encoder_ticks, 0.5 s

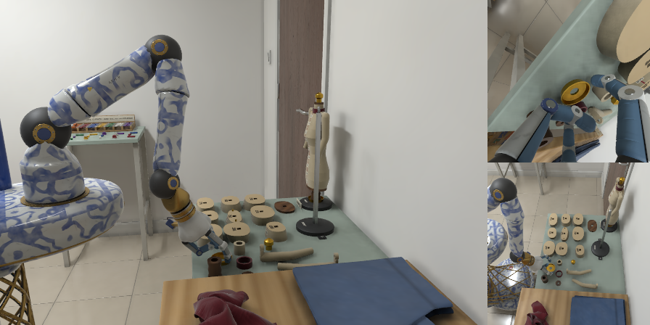R joints 11 54 -29 136 135 45 -153, 402 -199 18, 46 -6 -88, 88 -12 47, 65, tips 0 28 103, 41 23 147, -40 23 147. Torso joints 526. Base. Camera -12 -1065 533, 49 83 -26, 86 -51 -2
2168,2660,1719,3591,3588,2566,312,65,0,28,103,41,23,147,-40,23,147,526,0,0,2048

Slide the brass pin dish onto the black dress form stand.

2168,2682,1722,3583,3602,2578,305,65,0,28,102,41,24,147,-40,23,147,526,0,0,2048
